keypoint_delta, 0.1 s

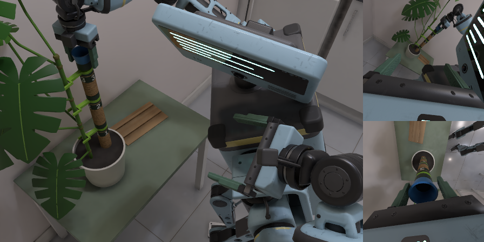R -279 643 759, -1 100 -1, 93 0 -36, 68. L 96 502 352, -67 47 58, 41 -41 81, 110. Base. Camera 1226, 1 77 64, 100 -2 0

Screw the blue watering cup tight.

R499500501495500458506500540 L500500500
